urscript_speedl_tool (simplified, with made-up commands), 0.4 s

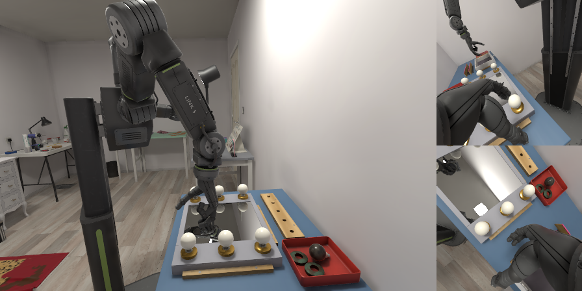R -84 289 497, -69 71 -14, 70 71 13, 66, tips 13 0 105, 20 78 105, 5 79 105, -8 34 55, -18 33 50. L -118 309 1034, -35 94 1, 2 0 100, 72, tips 13 3 105, 20 -82 105, 5 -81 105, -8 -34 55, -18 -32 50. Base. Camera 506, -1 20 98, 100 4 0

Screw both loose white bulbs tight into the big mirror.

halt
